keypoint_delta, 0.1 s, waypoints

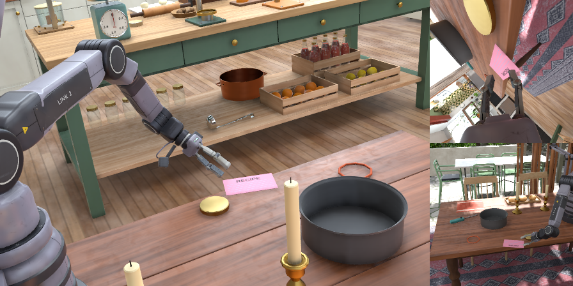R -50 587 1091, 73 61 -29, -47 77 44, 30. Camera 1394, -5 43 90, 99 11 0

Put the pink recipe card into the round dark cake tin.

R480519509516462496521479490
